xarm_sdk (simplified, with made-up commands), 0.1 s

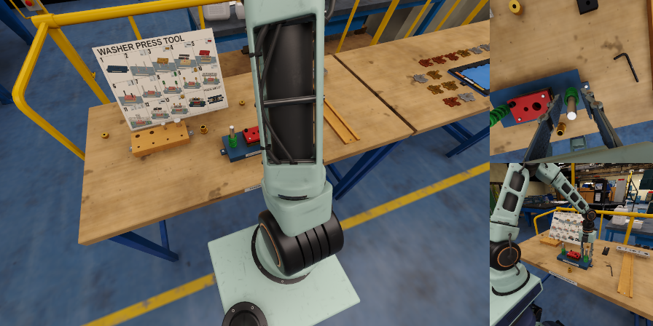R 429 -192 78, 1 0 -100, 0 -100 0, 44. Base. Camera -15 111 625, 50 -18 -85, -34 -94 0
arm.set_servo_cartesian([429.5, -191.9, 77.9, -179.9, -0.6, 0.2])
arm.set_gripper_position(272)
base.move(0.0, 0.0, 0.0)

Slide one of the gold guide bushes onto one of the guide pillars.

arm.set_servo_cartesian([429.5, -191.9, 88.9, -179.8, -0.6, 0.1])
